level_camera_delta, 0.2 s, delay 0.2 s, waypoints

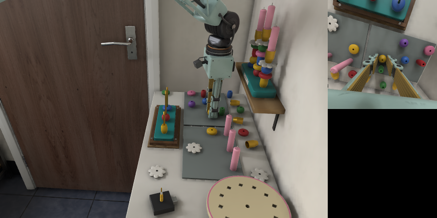R 188 565 868, 0 100 0, -5 0 100, 34. Base. Camera 599, 0 54 84, 100 1 0

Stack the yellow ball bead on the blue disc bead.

R497493500500500500491 B500500500
